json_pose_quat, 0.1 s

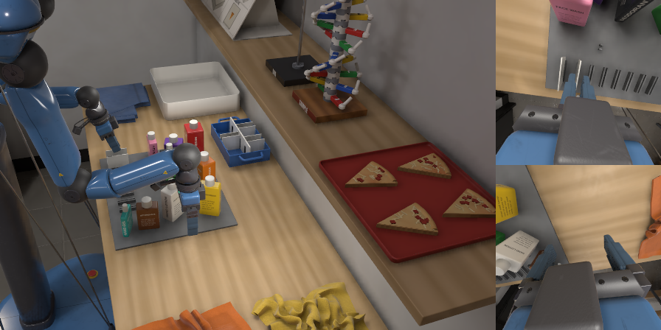R 438 -299 152, 0 0 -100, 0 -100 0, 94. L 252 185 112, 29 2 -96, 6 -100 0, 14. Base. Camera 282 -1353 1133, 24 77 -59, 96 -27 4
{"right": {"position": [0.438, -0.299, 0.152], "rotation": [0.000, 1.000, 0.000, 0.000], "gripper": 0.094}, "left": {"position": [0.252, 0.185, 0.112], "rotation": [0.007, -0.989, -0.030, -0.148], "gripper": 0.014}, "base": [0.000, 0.000, 0.000]}

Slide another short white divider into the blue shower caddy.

{"right": {"position": [0.439, -0.299, 0.152]}, "left": {"position": [0.253, 0.185, 0.104]}}
